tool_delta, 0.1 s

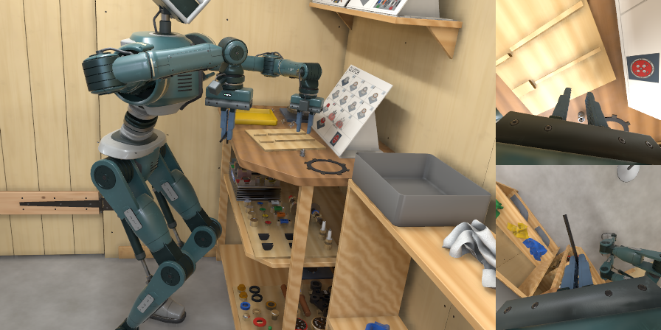R -27 361 1177, 0 100 0, -99 0 17, 4. L 238 477 1682, 0 100 1, 92 0 -39, 28. Base. Camera 1388, 3 35 94, 100 -7 0

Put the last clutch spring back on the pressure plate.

R500500500500500500497 L449516507500500517500 B500500500
